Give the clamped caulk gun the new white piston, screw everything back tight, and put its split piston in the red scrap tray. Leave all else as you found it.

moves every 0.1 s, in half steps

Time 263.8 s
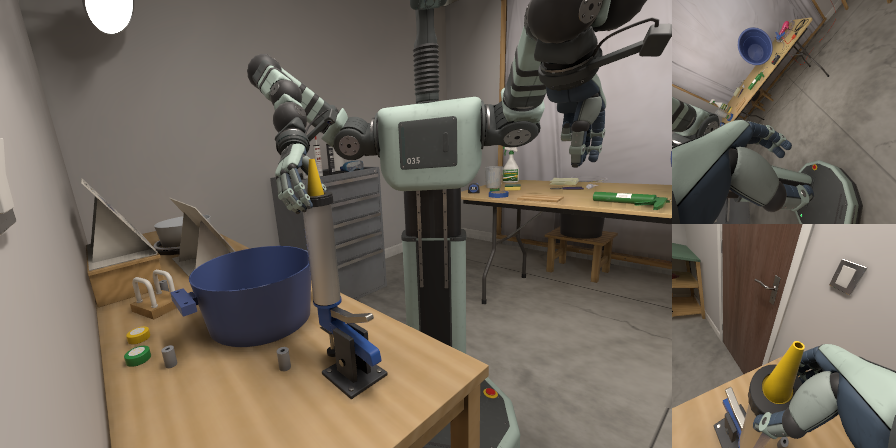C514 R491523396543587475447501415054t511506604i517573607m503572605r489572602e459451488 L589512369500600500428500431046t513490604i520431605m505432605r492466556e603455412

R508502498500592504500t505531495e560462428
R508502498498588502500e581464403
R508500496498588502500e616458395
R510500495498596502500e648464391
R512500493500602504500e667478402
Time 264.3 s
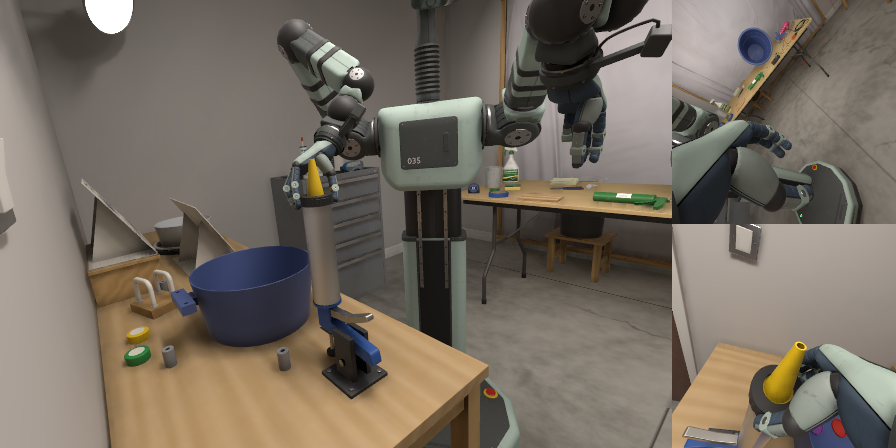C514 R492523396509587452402501483054t510507604i516574607m502573605r489572602e485440466 L589512369500600500428500431046t513490604i520431605m505432605r492466556e603455412

R512500493500604502500e678494422
R510500491498604502500e670516434
R507500490498604504500t506528495i500492500m502485497
R506500492498596504500
R504500494498560502500t508526496i500490501m501482497
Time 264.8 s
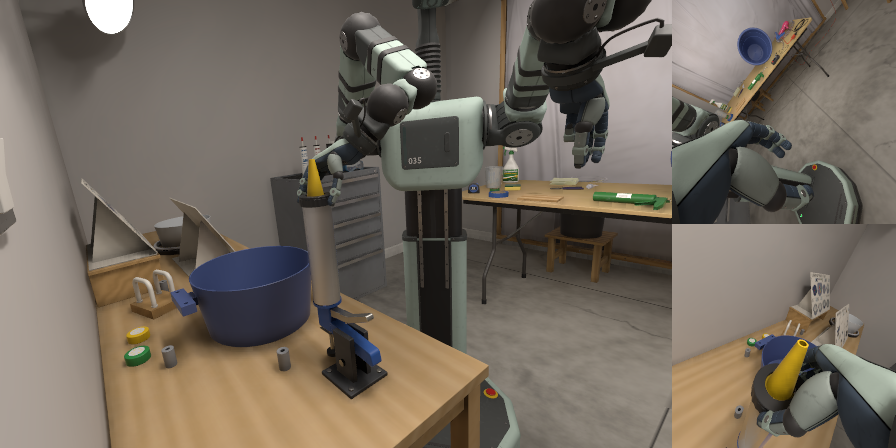C514 R492523395467587463425500566054t509510604i517577607m503577605r489572602e521446447 L590513368500600500428500431046t513490604i520431605m505432605r492466556e603455412

R502500496498524502500
Rt509524496i499488501m501480497r500495500
hold
Rt507519498i499491501m500485498r500497500
Rt502507500i500497501m500495500r500501500
Rt499500500i500501500m500501500r500502500
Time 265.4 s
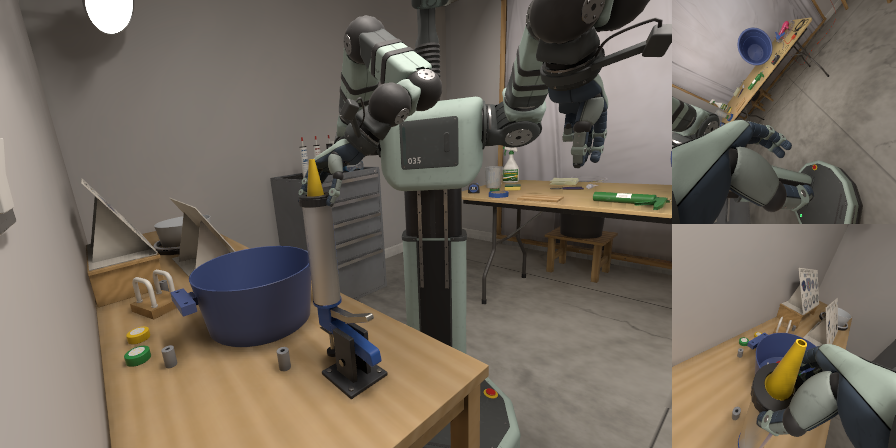C514 R492523395466587464428500569056t509510604i517579607m503577606r489571602e523449445 L590512369500600500428500431046t513490604i520431605m505432605r492466556e603454412

Rm500501500r500502500
Rt501499500i500499500r500502500
Rt501499500i500499500m500500499r500502500
Rt501497500i500501500m500502500r501504500
Rt501492500i500504499m500506500r501508500
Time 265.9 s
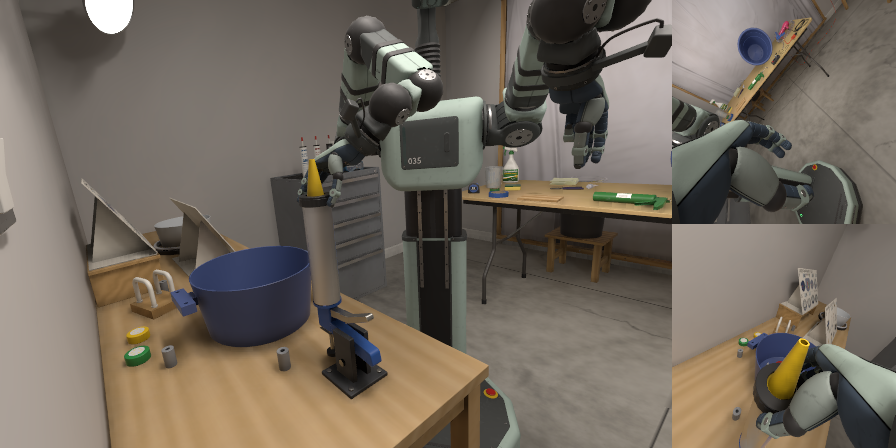C514 R492523395465587465428500570061t509508604i517582606m503580605r489575602e523449445 L590513368500600500428500431046t513490604i520431605m505432605r492466556e603454412

Rt502487500i501506499m501510500r501510500
Rt503487500i501506498m501507500r500508500
Rt503492500m501502500
Rm500498500
R498498504500494500500m500497500
